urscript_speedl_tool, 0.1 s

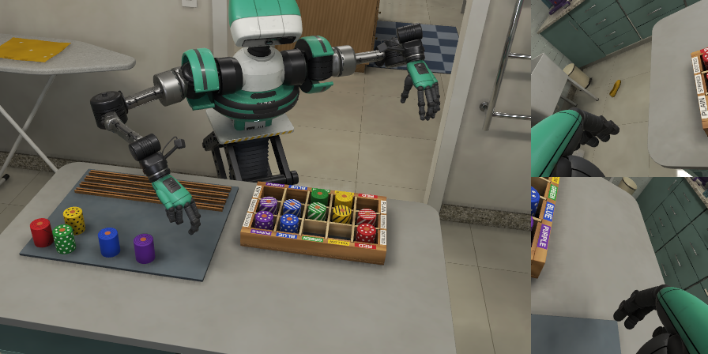R -200 934 1189, 0 100 0, 77 0 -64, 70, tips 15 4 124, 24 89 126, 6 89 125, -10 40 66, -22 39 59. L 465 764 1549, 0 100 0, -35 0 94, 96, tips 15 12 123, 21 -106 124, 4 -106 125, -13 -107 122, -28 -104 102. Base. Camera 1057, 1 55 83, 100 -2 0

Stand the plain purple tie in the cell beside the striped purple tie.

speedl(in_tool([-0.165, -0.155, 0.015, 0.01, -0.02, -0.04]), a=5) # right
rq_move(68) # right
set_thumb([0.000, 0.000, 0.000]) # right
set_index([0.000, 0.000, 0.000]) # right
set_middle([0.000, 0.000, 0.000]) # right
set_ring([0.000, 0.000, 0.000]) # right
set_little([0.000, 0.000, 0.000]) # right
speedl(in_tool([0.000, 0.000, 0.000, 0.00, 0.00, 0.00]), a=5) # left
rq_move(0) # left
set_thumb([0.000, 0.000, 0.000]) # left
set_index([0.000, 0.000, 0.000]) # left
set_middle([0.000, 0.000, 0.000]) # left
set_ring([0.000, 0.000, 0.000]) # left
set_little([0.000, 0.000, 0.000]) # left
set_base([0.000, 0.000, 0.00])
